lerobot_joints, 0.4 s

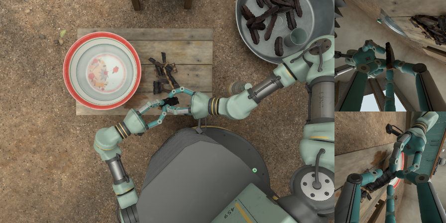R joints 46 60 -106 127 129 44 -65, 391 -141 436, 66 59 -46, 64 -13 75, 38, tips 0 -29 147, 20 12 145, -26 15 147. L joints 22 3 -27 71 -116 93 34, 414 -111 432, -20 -96 -18, 52 5 -85, 14, tips 0 17 146, 12 -8 145, -11 -8 145. Torso joints 9. Camera 400 -116 1358, -2 1 -100, -71 -71 1
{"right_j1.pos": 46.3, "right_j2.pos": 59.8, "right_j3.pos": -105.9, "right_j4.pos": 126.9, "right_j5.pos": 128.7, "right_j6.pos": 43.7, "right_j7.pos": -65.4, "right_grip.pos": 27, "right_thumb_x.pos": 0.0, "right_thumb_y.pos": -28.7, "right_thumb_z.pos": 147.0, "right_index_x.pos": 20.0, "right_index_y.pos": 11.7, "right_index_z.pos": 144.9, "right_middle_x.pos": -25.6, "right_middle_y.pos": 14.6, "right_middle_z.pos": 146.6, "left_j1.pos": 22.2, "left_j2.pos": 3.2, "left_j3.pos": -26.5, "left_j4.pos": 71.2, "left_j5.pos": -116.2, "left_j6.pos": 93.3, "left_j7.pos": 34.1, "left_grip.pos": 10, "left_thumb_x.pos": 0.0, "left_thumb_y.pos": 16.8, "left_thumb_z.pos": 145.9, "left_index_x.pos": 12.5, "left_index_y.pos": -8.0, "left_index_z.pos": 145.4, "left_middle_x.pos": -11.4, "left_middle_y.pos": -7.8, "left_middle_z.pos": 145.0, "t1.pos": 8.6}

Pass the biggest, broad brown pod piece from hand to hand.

{"right_j1.pos": 44.8, "right_j2.pos": 70.0, "right_j3.pos": -106.1, "right_j4.pos": 135.2, "right_j5.pos": 125.4, "right_j6.pos": 43.8, "right_j7.pos": -64.6, "right_grip.pos": 41, "right_thumb_x.pos": 0.0, "right_thumb_y.pos": -37.7, "right_thumb_z.pos": 147.0, "right_index_x.pos": 32.0, "right_index_y.pos": 18.7, "right_index_z.pos": 146.0, "right_middle_x.pos": -32.6, "right_middle_y.pos": 18.6, "right_middle_z.pos": 146.6, "left_j1.pos": 21.5, "left_j2.pos": 3.5, "left_j3.pos": -23.2, "left_j4.pos": 75.2, "left_j5.pos": -119.7, "left_j6.pos": 89.4, "left_j7.pos": 45.7, "left_grip.pos": 0, "left_thumb_x.pos": 0.0, "left_thumb_y.pos": 9.8, "left_thumb_z.pos": 142.9, "left_index_x.pos": 11.6, "left_index_y.pos": -4.6, "left_index_z.pos": 144.4, "left_middle_x.pos": -8.8, "left_middle_y.pos": -3.6, "left_middle_z.pos": 143.1, "t1.pos": 8.6}
